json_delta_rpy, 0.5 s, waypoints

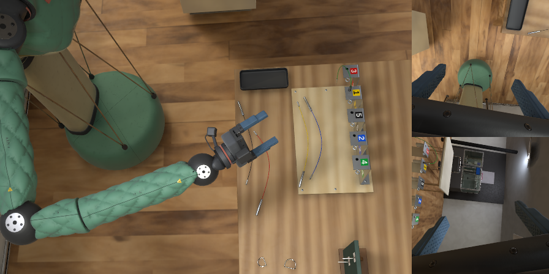R 867 -434 423, 79 60 7, -27 24 93, 110. L 639 62 397, 0 0 -100, 0 -100 0, 110. Camera 900 -914 1694, -15 33 -93, 99 12 -11

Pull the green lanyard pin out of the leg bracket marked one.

{"right": {"position": {"x": 98.5, "y": 67.4, "z": -70.1}, "rotation": {"roll": 30.0, "pitch": 32.5, "yaw": -0.4}}, "left": {"position": {"x": -0.2, "y": 0.2, "z": 0.1}, "rotation": {"roll": -0.1, "pitch": -0.1, "yaw": 0.0}}}
